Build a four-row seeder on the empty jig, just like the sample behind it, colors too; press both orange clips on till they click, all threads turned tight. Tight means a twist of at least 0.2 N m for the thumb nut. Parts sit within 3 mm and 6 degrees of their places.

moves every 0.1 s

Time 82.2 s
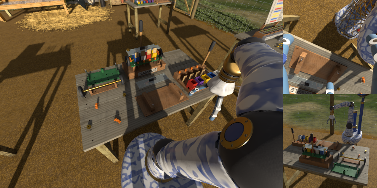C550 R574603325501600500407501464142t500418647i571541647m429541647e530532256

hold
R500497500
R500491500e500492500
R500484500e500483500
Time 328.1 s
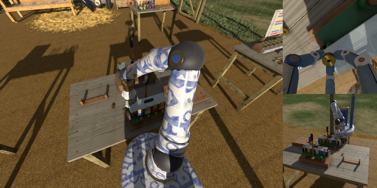C550 R477655361499600500564501423022t500480646i515508646m484510646e527544319

R500500500500557500500i491495496m508494496
R499500500500560500500t500507497i491495495m509493495
R500500500500560500500t500508497i490494495m511492495
R500499501500561500500t500509496i488493494m512491494
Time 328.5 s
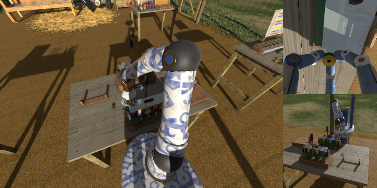C550 R477655361499600501486500401021t500480646i514508646m484510646e521541315

R500499501500561499500
R500500501499560499500
R501500501500560500500
R501499501500560500500
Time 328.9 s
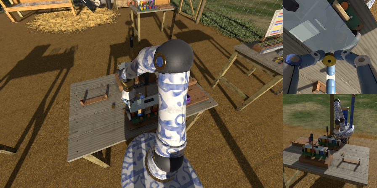C550 R477655361499600500415500448021t500481646i514509646m485511646e516539312

R501499501500560500500
R501500501499560500500
R502500500500561499500
R502500500500561499500
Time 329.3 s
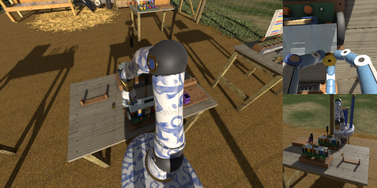C550 R476655361499600501405499532021t500481646i515509646m485511646e511539310

R502500500500560500500i489493494m511489493
R502499500499560500500
R502500499499561500500
R501500499499560500500i487493493m510489494
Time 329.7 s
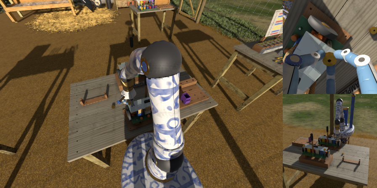C550 R477655361499600500454499589021t500481646i515508647m485511646e507538308

R501499499500560499500
R501500499499560499500
R501500498499560500500
R501499498500559500500
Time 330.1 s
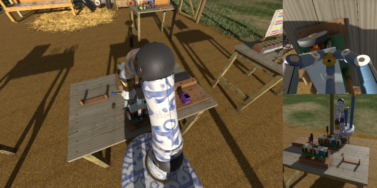C550 R477656361499600500548500588020t500481646i515508646m485510646e503538306

R501499498500560499500
R500500498499560500500
R500500498499560500500
R500500498500560500500
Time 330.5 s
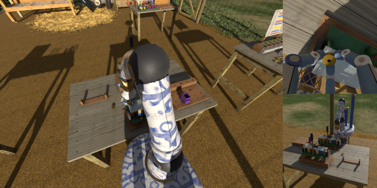C550 R477656361499600500598501519020t500480646i515508646m485510646e499538304

R499500499500560499500
R499499499499560500500
R499500499499560500500
R499500499499559500500
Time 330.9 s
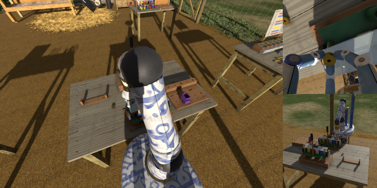C550 R477656361499600500578501437020t500480646i514508646m485510646e495539302

R499500500500552499500
R499500500500543499500e480505491
R499501499499538499500t501507497i490494495m510491494e462511485
R499500500499527500500t500503499i495497498m505496498
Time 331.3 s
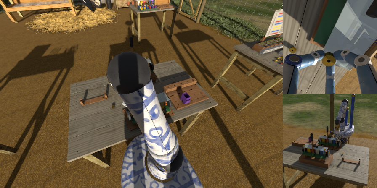C550 R477656361500600500522500402020t500480646i514508646m484509646e486541299

R499499501500513500500t500501500i501500500m500501500
R500500501501504500500t500499500i500501500m499501500
Rt500498500i501501500m498500500
Rt500497500i501501500m498500500
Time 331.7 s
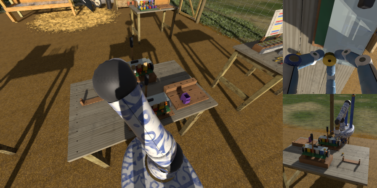C550 R477655361499600501510501400024t500479646i516510647m484512647e481543296

Rt500496500i503502500m496501500
Rt500499499i503502499
Ri502501499
R500500500500487500500t500500501i503501500m498500500e494503498
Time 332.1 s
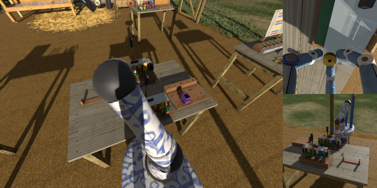C550 R477655361500600501510501400030t500476646i519511646m480513647e481543296

R500500500500464500500t500499501
R499500500500447500500
R501499500500441500500i501501500m499500500
R501499500500439500500i501501500
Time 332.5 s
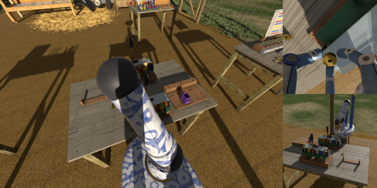C550 R477656361500600500568500427033t500476647i521512646m479512647e484542298

R500499500501439501500
R500500500501439501500
R500500500500440500500
R500499500500441500500
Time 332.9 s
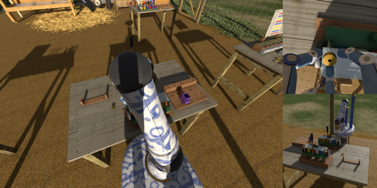C550 R477656361500600500600500507034t500475647i522513646m478512647e490540300

R500499500500440501500
R501500500500440501500
R501500500500440500500
R500500500501440500500
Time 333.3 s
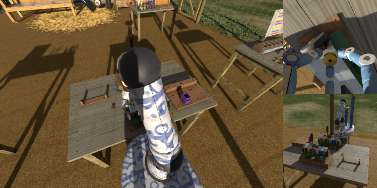C550 R477655361500600500559500581034t500475647i522513646m478512647e495539302

R500499500500440501500
R500499500500440501500
R500500500500439500500
R500500500500440500500
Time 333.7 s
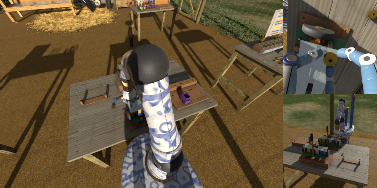C550 R477655361500600500476500597034t500475647i522513646m478512647e500538304

R500500500500440500500
R500500500500440500500
R500500500500441500500
R500499500500440501500
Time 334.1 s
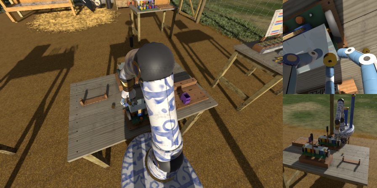C550 R477655361500600500410500543034t500475647i522513646m478512647e503538306

R501499500500440501500
R501500500501440500500
R500500500501440500500
R500500500500440500500
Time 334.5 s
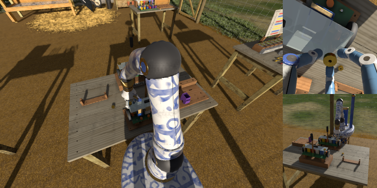C550 R477655361500600501409500459034t500475647i522513646m478512647e507538308

R500500500500440500500
R500500500500440500500
R500500500500440500500
R501500500500441500500
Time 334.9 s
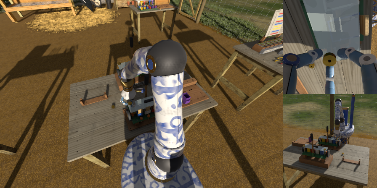C550 R477655361500600500473500404034t500475647i522513646m478512647e511539310

R500500500500440500500
R500500500500445501500t500505500i496498500m505497500
R500500500500452501500e516503509
R501501499500457500500t500505500i496498500m505497500e532510519
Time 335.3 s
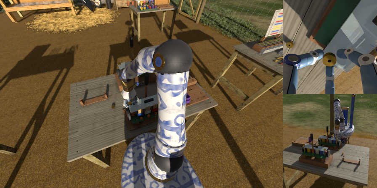C550 R477656361499600500550500413028t500479647i519511647m481511647e517540313

R501500500500468500500t500503500i496497500m505497500e538514522
R501499501500484500500t500501499i496497500m505497500
Ri496497500m501500499
Ri496498500
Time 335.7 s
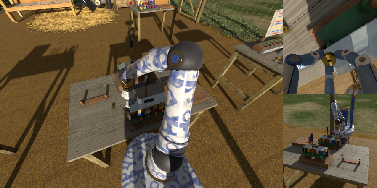C550 R477655361500600500573500432024t500479647i516509647m483509648e526543319

Rt500504498i496498498m506498497
Rt500508498i492496496m511495496
Rt500509497i492495495m513493495
R500499500500514500500m512494495e505501502
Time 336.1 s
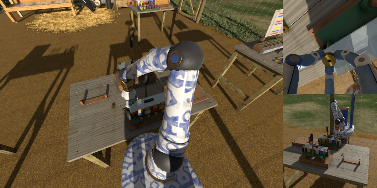C550 R477655361500600500573500432021t500480647i515509647m483508647e526543319

R501499500500537500500i491495495
R501500500500553500500
R500500500500559500500t500509497i490495495m512493494
R501499500500560500500t500510496i488495494m513492493
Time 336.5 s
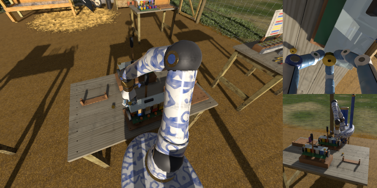C550 R477656361499600500516500401021t500480647i515508646m484509647e523542317

R501499500500561500500i487494493m514491492
R501499500500560499500
R501499500500560499500i487493493
R501499500500560500500m515492493
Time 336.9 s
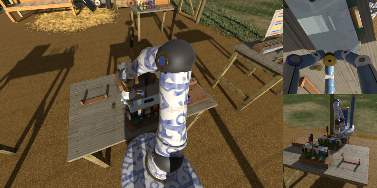C550 R477656361499600500434500425021t500481647i515509646m483508647e517540313

R501499500500560500500
R501499500499560500500
R501500500499560499500
R501500500500560499500
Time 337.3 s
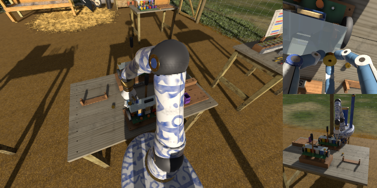C550 R477656361499600500400499502021t500481646i515509646m484509647e512539311

R501499499500560500500
R501499499500560500500
R501500499499560500500
R501500499499561500500
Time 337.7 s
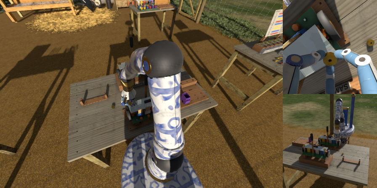C550 R477656361499600501438499578021t500481646i516509647m485510647e508538308

R501500499499560500500m513490493
R500500499499560500500
R500500499500560500500
R500500499500560499500
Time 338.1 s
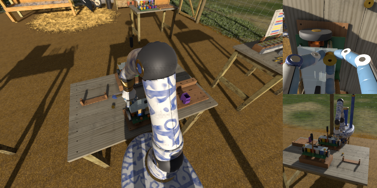C550 R477656361499600500509500600021t500481647i516508647m485509647e504538306

R500500499499560500500i485495492m511490493
R500500500499561500500
R500500500500560500500
R500499499500560500500
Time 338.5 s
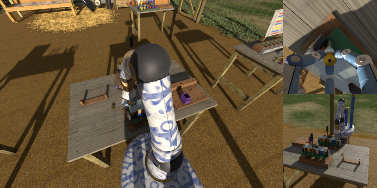C550 R477656361500600500588500548020t500481647i516509646m485508647e500538305

R500499499500559500500
R500500500500560500500
R500500500500560500500
R500499500499560500500
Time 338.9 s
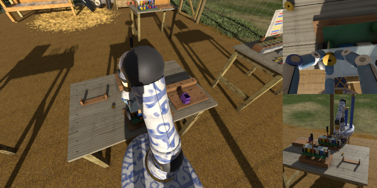C550 R477656361499600501593501464021t500481647i515509646m484508647e496539303

R500500500499560499500
R500500500500556499500
R500500500500547499500e487503493
R500501499499541500500e471508488
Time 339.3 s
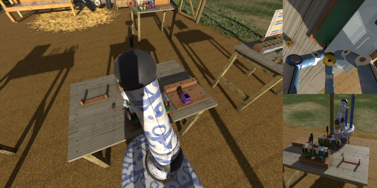C550 R477656361499600500540500408021t500481647i515509646m484508647e491540301

R500500500500532500500t500505498i492497497m507495497
R500500500501518499500t500501500i499500500m501500500
R500500500500507499500t500499500i501501500m499501500
Rt500499500i501501500m498501500
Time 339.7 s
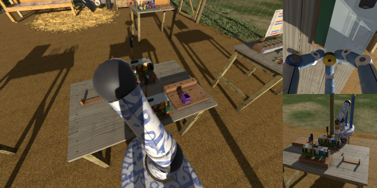C550 R477656361500600500510500400023t500479647i517509647m483509647e481543296

R500500500500500500500t500498499i501501499
Rt500497500i502502500m498501500
Rt500495500i504503500m495503500
Rt500497500m496503499
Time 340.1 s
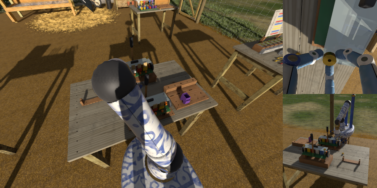C550 R477656361499600500509500400027t500477647i518511646m482510647e480543296

hold
R500500500500489500500m499501500e496502499
R500500500500466500500
R500500500501448500500
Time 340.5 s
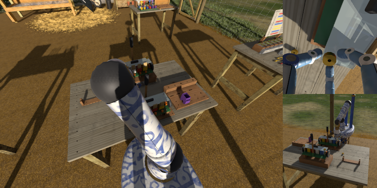C550 R477656361500600500531500405034t500475647i521513646m478512647e481543296

R501500501501441501500
R501500500500439501500
R501500500500440500500i501500501
R501500500501440500500m504502499
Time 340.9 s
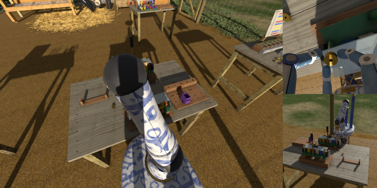C550 R476656361500600500592500461036t500475647i521513646m472505647e488541299

R503500501501439500500i502499501m507506499
R504499501500439500500m508511500
R501500500500440500500m504507500
R499500500500440501500m501502500
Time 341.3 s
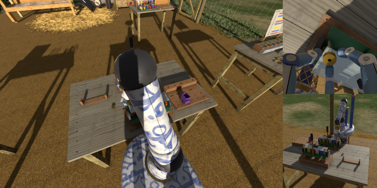C550 R477656361500600501589500546034t500475647i522512647m479512646e493539301

R500500500500440501500i500501500m499500500
R501499500500439500500
R500500500500440500500
R500500500500440500500
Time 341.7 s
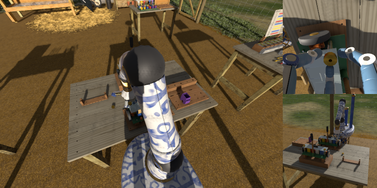C550 R477656361500600500521500598034t500475647i522513647m478512646e498539304

R500500500500441501500
R500500500500440501500
R501499500501439500500
R500499500501440500500
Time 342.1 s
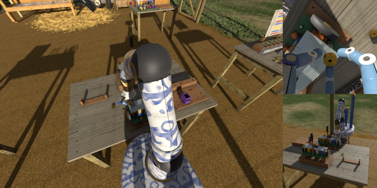C550 R477656361500600501438499579034t500475647i522513647m478512646e502538305

R500500500500440500500
R500500500500440500500
R500500500500440500500
R500500500500440500500
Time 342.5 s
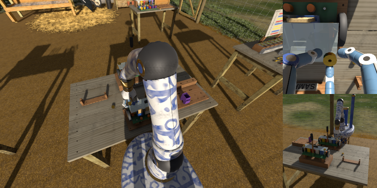C550 R477656361500600501400499504034t500475647i522513647m478512646e505538307

R501500500500440500500
R500500500500440500500
R500500500500440500500
R500500500500440500500
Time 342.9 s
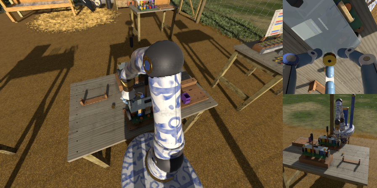C550 R477656361500600500433500425034t500475647i522513647m478512646e509539309

R501500500500440500500
R500500500500440501500
R500500500500440501500
R500500500500444500500t500505500i495497500m504498500
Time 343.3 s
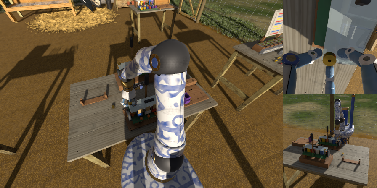C550 R477656361500600500514500401034t500475647i522513647m478512646e514539312

R501500500500451500500e514503507
R500501499500457500500t500505500e529508516
R501500500500467501500t500505500i495497500m504498500e537513521
R501499501500483501500t500501500i496497500
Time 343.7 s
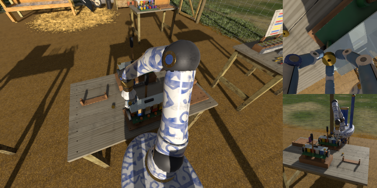C550 R477656361500600500570500429025t500479647i517510647m482510646e524543318

Ri495497500m504498500e510504505
Rt500500499i497498500m500501500
Rt500507498i494497497m504498498
Rt500511496i491495495m508496496
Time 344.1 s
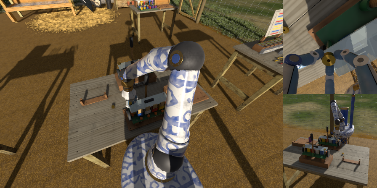C550 R477655361500600500573500431023t500478647i515508648m482510647e526543319

Rm510495495
Ri490494494m510494495
R500500499500502500500t500511495i488493493m511493494
R500500499500522500500t500512495i487493493m512493494e500500501
